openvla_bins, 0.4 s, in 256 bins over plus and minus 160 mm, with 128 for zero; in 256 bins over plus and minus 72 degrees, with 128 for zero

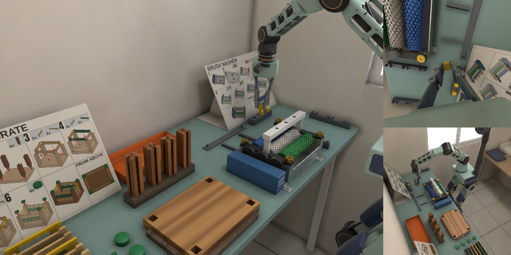R 291 -102 1331, -1 89 46, -95 -15 27, 22. Base. Camera 654, 0 -89 -45

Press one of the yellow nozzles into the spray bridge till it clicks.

128 134 45 128 114 121 0 128 128 128
